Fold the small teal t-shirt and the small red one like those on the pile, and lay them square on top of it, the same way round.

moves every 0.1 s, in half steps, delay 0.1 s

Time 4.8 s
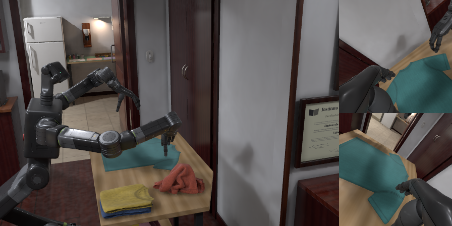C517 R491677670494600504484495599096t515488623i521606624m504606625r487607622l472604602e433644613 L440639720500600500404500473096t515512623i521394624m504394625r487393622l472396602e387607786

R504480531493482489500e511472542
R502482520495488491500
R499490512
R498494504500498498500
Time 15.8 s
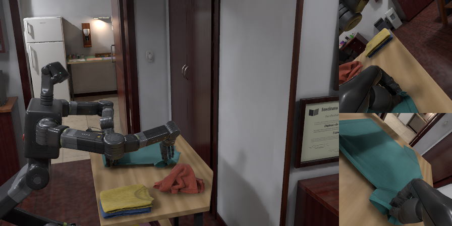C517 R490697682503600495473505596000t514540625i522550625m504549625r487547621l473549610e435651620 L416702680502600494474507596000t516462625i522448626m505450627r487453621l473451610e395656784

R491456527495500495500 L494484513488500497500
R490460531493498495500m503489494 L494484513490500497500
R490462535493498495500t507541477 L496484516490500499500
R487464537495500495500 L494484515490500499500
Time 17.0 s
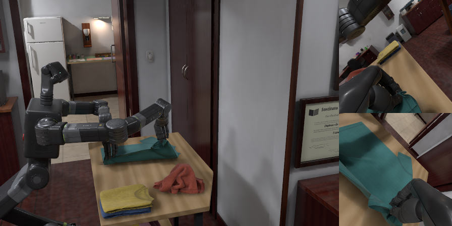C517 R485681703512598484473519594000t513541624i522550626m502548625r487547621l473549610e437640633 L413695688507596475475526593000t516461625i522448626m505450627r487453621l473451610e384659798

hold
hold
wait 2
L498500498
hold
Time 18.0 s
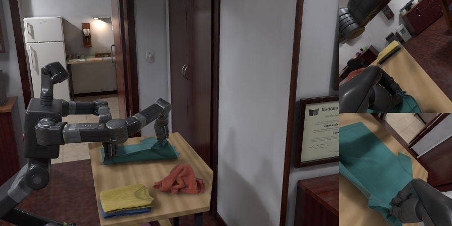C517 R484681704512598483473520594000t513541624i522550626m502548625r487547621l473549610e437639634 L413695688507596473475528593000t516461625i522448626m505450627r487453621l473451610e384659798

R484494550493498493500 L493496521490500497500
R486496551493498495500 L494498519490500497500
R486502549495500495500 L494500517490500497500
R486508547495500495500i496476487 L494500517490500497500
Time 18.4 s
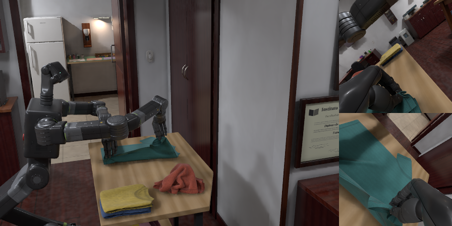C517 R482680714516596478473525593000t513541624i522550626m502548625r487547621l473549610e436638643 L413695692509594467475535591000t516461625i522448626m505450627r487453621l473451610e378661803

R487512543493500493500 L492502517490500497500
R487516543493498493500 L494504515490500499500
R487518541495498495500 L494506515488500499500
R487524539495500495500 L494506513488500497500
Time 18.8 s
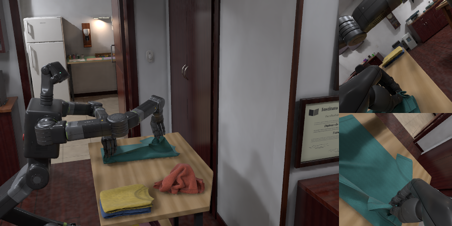C517 R479684723520594474473531591000t513542624i522550626m502549625r487547621l473549610e435639652 L412696695511591459476542588000t516461625i522448626m505450627r487453621l473451610e372664808

R488528535495500495500e493502539 L494508513490500497500
R488530533495500495500 L495510511490500499500
R490530529495500493500 L495512509490500499500
R491536527495498493500 L497512510490500497500
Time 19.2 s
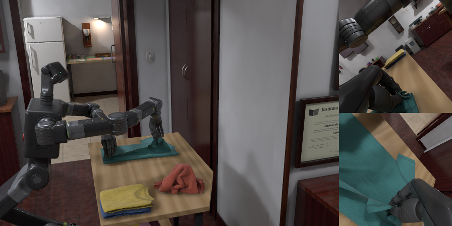C517 R477690730523592470475536590000t513543624i523550626m502549625r487547621l473549610e433640659 L411698698513587453477549584000t516461625i522448626m505450627r487453621l473451610e366667810

R491538523495498495500 L497512508490500497500
R492538519495500495500 L497514508490500497500
R494540515495500495500 L495514505490500497500
R497538510495498495500 L496512503490500497500e480520502
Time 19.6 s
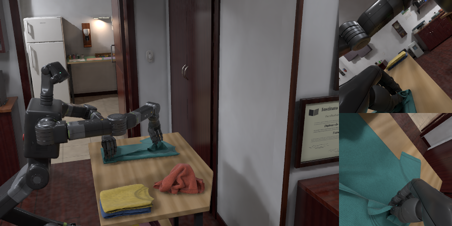C517 R476699735527590466476541588000t513543624i523550626m502549625r487547621l473549610e431644666 L410701700515583447478555580000t516461625i522448626m505450627r487453621l473451610e361671812

R495524505497498496500 L498508500
R498508500498500498500 L498504498
hold
hold
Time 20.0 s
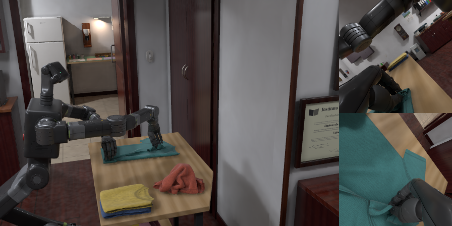C517 R476702736528589464476543587000t513543624i523550626m502549626r487547621l473549610e431645668 L410702700515582445479558579000t516461624i522448626m505450627r487453621l473451610e359672812

hold
hold
hold
R498498496 L498498496
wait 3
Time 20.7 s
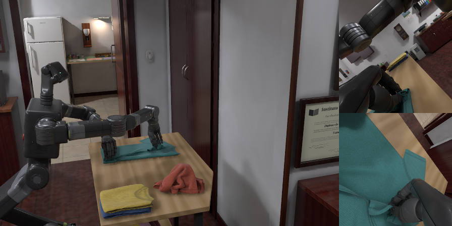C517 R476702735528589464476543587000t513543624i523550626m502549626r487547621l473549610e431645667 L410702700515582445479558579000t516461624i522448626m505450627r487453621l473451610e359672812

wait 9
R498496496 L498498496
R501494494 L501496492
R503490490 L501492488
R503488488 L501492488
R501490488 L501492488
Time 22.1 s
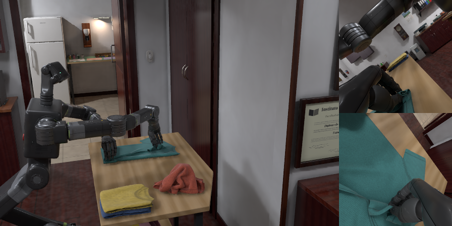C517 R477701734528589464476543587000t513543624i523550626m502549626r487547621l473549610e431644666 L411702699515582445479557579000t516461624i522448626m505450627r487453621l473451610e361672811

R501494488 L499494488
R501496488 L502496486
R503500488 L502498486
R503504488 L501502488
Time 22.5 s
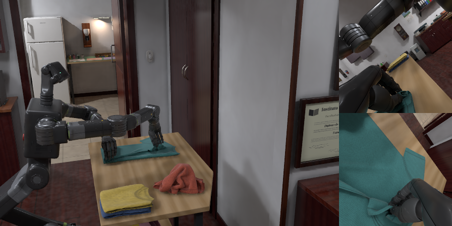C517 R477700732528589464476543587000t513543624i523550626m502549626r487547621l473549610e432644664 L411701696515582445479557579000t516461624i522448626m505450627r487453621l473451610e364672810

R501506488 L499504488
R501506488 L499502488
hold
R498500496
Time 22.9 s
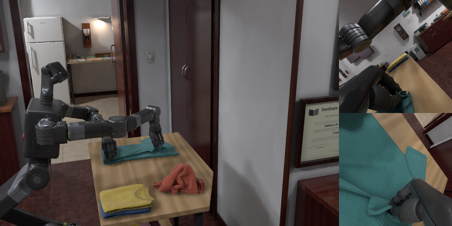C517 R478702730528589464476543587000t513543624i523550626m502549626r487547621l473549610e432645663 L412702695515582445479558579000t516461624i522448626m505450627r487453621l473451610e365672809

hold
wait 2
R498496496 L498498496
R499484488504500502500 L499498494504500502500
R502468480507502505500 L499496492508500503500
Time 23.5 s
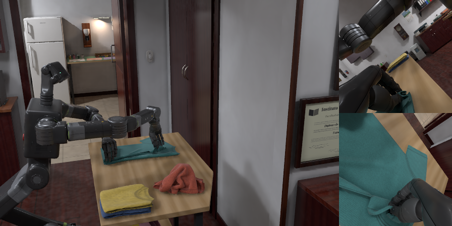C517 R478702730528589464475542587000t513543624i523550626m502549626r487547621l473549610e433645661 L412702694515582445479557579000t516461624i522448626m505450627r487453621l473451610e366672809

R505460476509502505500 L499492490510500501500
R503462476509500505500 L501492490510500501500e523476495
R503462476507500505500 L501492492510500503500
R503464474507502505500e506482470 L501494492510500503500
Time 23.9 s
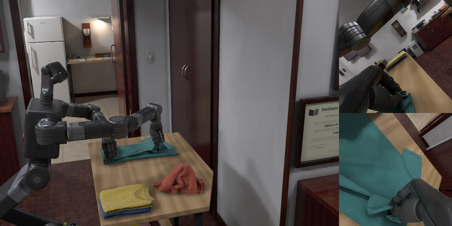C517 R479695726524592470474536590000t513543624i523550626m502550626r487547621l473549610e435643655 L412701693514586450478552583000t516461624i522448626m505450627r487453621l473451610e370667807

R505466472509502505500 L499494490510500501500
R506470468509502505500 L499494490510500501500
R506474466509500505500 L501494490510500503500
R506474465509500505500 L501496490510500503500
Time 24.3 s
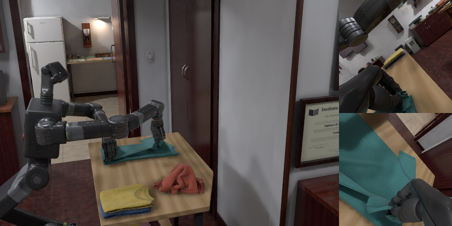C517 R480688721521595475474529592000t513543624i522550626m502550626r487547621l473549610e436640647 L412700692512589456477545586000t516461625i522448626m505450627r487453621l473451610e374665805

R507478463509500505500 L501496490510500501500
R507480461509502505500 L501496490510498501500
R507484461509502505500 L501496490510498501500
R507486463509500505500 L499498488510500501500
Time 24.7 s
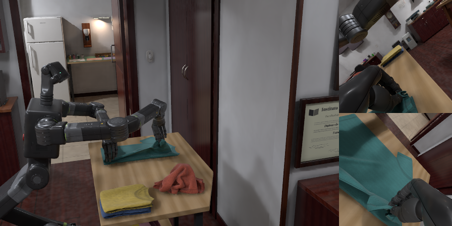C517 R482684713517597482474522594000t513543624i522550626m502550626r487547621l473549610e437641639 L413700690510592463475539589000t516461624i522448626m505450627r487453621l473451610e378664803

R506496470 L501500490508500501500
R502504480 L499502492
R498512496496500498500 L498502498496500500500
R495516509491500495500 L496502503492500499500
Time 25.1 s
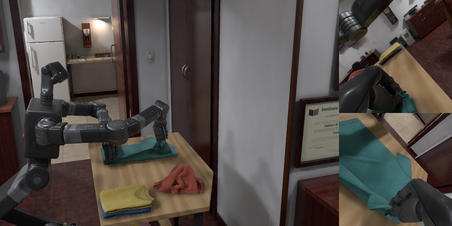C517 R484684708515598485473518595000t513544624i522550626m502550626r487547621l473549610e437642635 L413700689510594467475535590000t516461624i522448626m505450627r487453621l473451610e380664801

R491518525489500495500 L497502508490500497500
R490520533487500494500 L495500509488500497500
R490520535487498492500 L495500507488500497500
R490520533487498492500e497494542 L495500507490500497500
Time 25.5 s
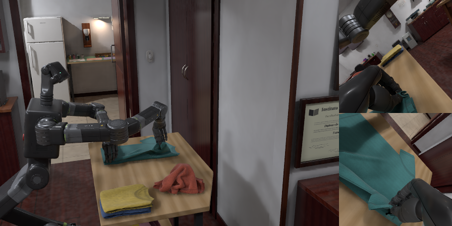C517 R482689713519595477474528593000t513544624i522550626m502550626r487547621l473549610e437642642 L413701690511591460476542588000t516461624i522448626m505450627r487453621l473451610e376666804

R490522533487500492500e495494544 L495500507490500499500
R488522533489500495500 L495500507490500499500
R488524533489498495500m504487493 L497500508490500497500
R490526531487498492500 L495502507490500497500
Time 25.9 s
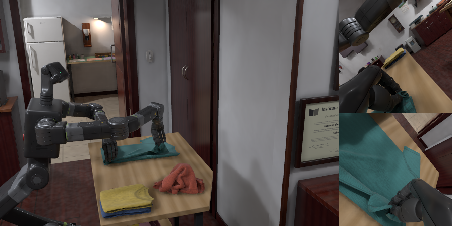C517 R481694720523592469475537589000t513544624i523550626m502550626r487547621l473549610e435642651 L413701691513588453477548584000t516461624i522448626m505450627r487453621l473451610e372667806

R490526533487498492500 L497502508490500497500
R490526531489500493500 L495502505490500499500
R488524531489500495500 L495502505490500499500
R491522527489498495500 L498500504492500497500
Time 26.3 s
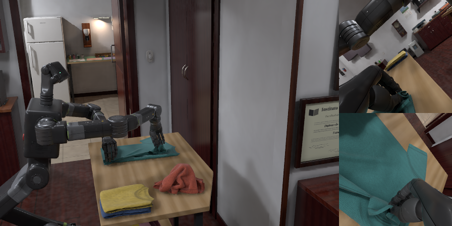C517 R479700726528588461476546586000t513544624i523550626m501550626r487547621l473549610e433643662 L412702693514584447477555581000t516461624i522448626m505450627r487453621l473451610e368669808

R494514517493498495500 L498498502494500497500e492506503
R497504506
R498498498
hold
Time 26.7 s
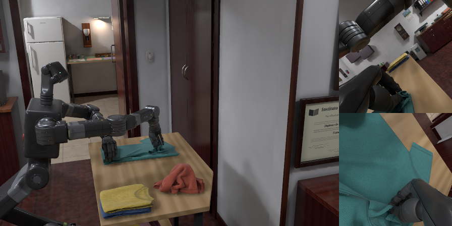C517 R478702730530585457477551583000t513544624i523550626m501550626r487547621l473549610e431644666 L412702694516582444478558579000t516461624i522448626m505450627r487453621l473451610e367670809

hold
hold
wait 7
R498498500 Lt504462478
Rt506529484i497482491m503492495r500504501l499504500 L498496500t503469484i497517492m500509493r500496501l499497500
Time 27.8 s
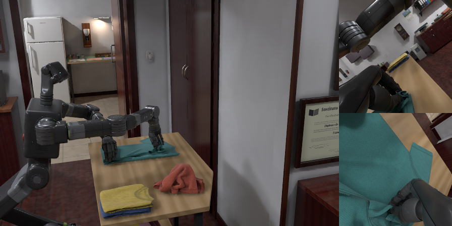C517 R478702729530585457477551583000t513544624i523550626m501550626r487547621l473549610e431644666 L412702694515582444478558579000t516461624i522448626m505450627r487453621l473451610e367670809

R498496502t503506495i498500498m502505498r499512501l498513501 Lt500491495i499500498m499493499r500489501l498490501
Rt502485500i499515500m501515500r499523502l498519500 L498496500t499511500i499486500m499484500r499477502l499483500
R498494500t503480501i500518500m501513499r500516500l500514500 L498496500t498516501i498484500m499483499r500484500l500483500
R498494500t504478502i500518499m502514500r501510499l501507499 L498494500t499519501i497484499m500486498r501490499l501489499
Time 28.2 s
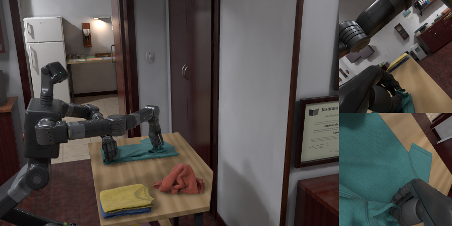C517 R478702730530585457477551583014t514533623i521562625m503562625r487566623l471566610e431644667 L412701694515582444478558579017t515468624i522437626m504436627r487434623l472435610e366670809

R496494502t501490501i500508500m501507500l502506499 L496494500t500509500i498493499m500494498r501497499l501493499
R496494503t500498500i500501500 L496494502t500502500i499499500m500499500
R495492505502500500500 L495494505
R495490509504500500500 L495492509502500500500
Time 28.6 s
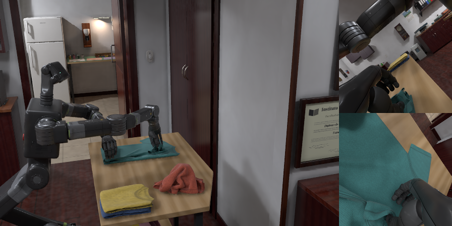C517 R478701731530585457477550583031t515524624i521570625m504569625r488569622l473572609e431644668 L412700695516582444478558579031t515476624i521430626m504430625r488431622l472428609e365669810

R492488513508498499500 L494490515504500500500
R490484517510498499500 L493488521504500500500
R486478514510498499500 L491484527504500500500
R478472513512498499500 L490480531506500503500
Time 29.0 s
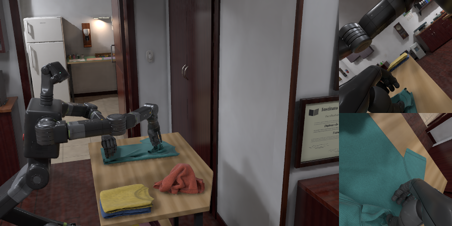C517 R476698735531587463476545586030t515524624i521569625m504569625r488569622l473572609e431643666 L410698700515583446478556580030t515476624i521431626m504431625r488431622l472428609e362667813

R469460508520500504500e515486462 L492470535512500503500
R461452503525502511500e516486448 L489464537516500504500
R454442496528502516500 L489456541520500504500
R446440495530502516500 L489452543521500507500
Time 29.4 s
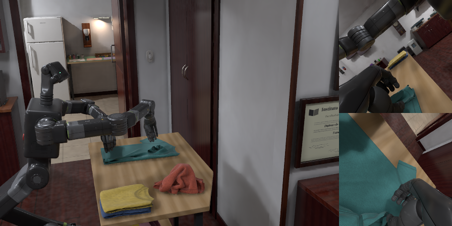C517 R468690737525594477474529592030t515524624i521569625m504569625r488569622l473572609e434641656 L408692709513588455476547585030t515476624i521431626m504431625r488431622l472428609e358659817

R444436495531502514500 L490448545521500507500
R446442493527502513500 L489454543520502504500e484452514
R466464496517500510500 L493472525512502503500
R488486499 L497490508
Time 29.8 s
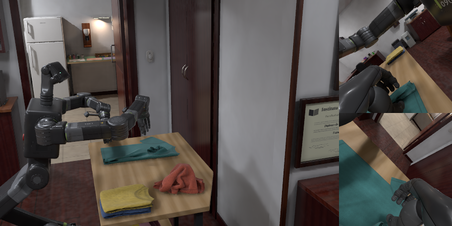C517 R458679737517598495473510596030t515524624i521569625m504569625r488569622l473572609e436641644 L406683718510594466476535590030t515476624i521431626m504431625r488431622l472428609e354649820

L500498500
hold
hold
R518508468500502504500 L502506470514500504500
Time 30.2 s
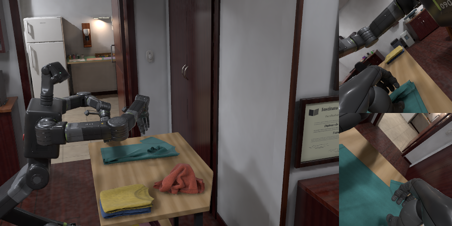C517 R458679737516599495473509596030t515524624i521569625m504569625r488569622l473572609e436641645 L406683718509594466475535591030t515476624i521431626m504431625r488431622l472428609e354649820

R541520441499502508500 L507514442529500508500
R556528424499502512500e500518464 L511516425535500508500
R553528426497500512500e499512474 L509518427535500506500
R546526433497500510500e499512478 L506518432534500506500
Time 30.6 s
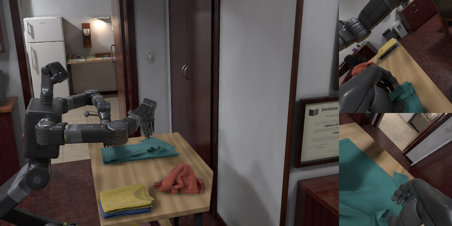C517 R468684724509599493473509596030t515524624i521569625m504569625r488569622l473572609e437644638 L408687706503599488474512596030t515476624i521431626m504431625r488431622l472428609e376642808

R544528437497500510500 L504520436533498508500
R539530444493502507500 L505522440531498508500
R532536454490502503500 L505526446528500505500
R522538468488500499500 L505530456524500505500
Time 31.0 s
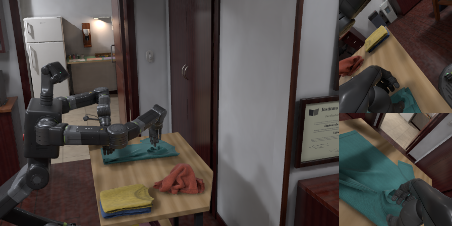C517 R476691712503599489474512596030t515524624i521569625m504569625r488569622l473572609e437647635 L410693694497599511474489596030t515476624i521431626m504431625r488431622l472428609e393636789

R515540478488500497500 L502532468520500504500
R505536491490500497500 L500530482512500501500
R500532500 L499528494
R497524508 L498522504
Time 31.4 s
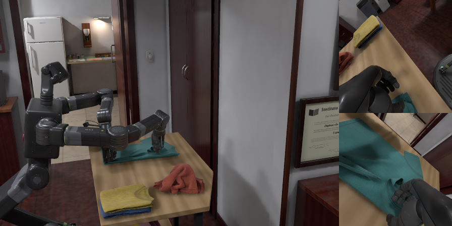C517 R479699709505598483474518595030t515524624i521569625m504569625r488569622l473572609e436650637 L410699690495598520474479594030t515476624i521431626m504431625r488431622l472428609e398637780

R494518513 L495516509
R491510521502500500500 L494510517
R491506525 L491506521e490498519
R491502527504500498500 L491502525
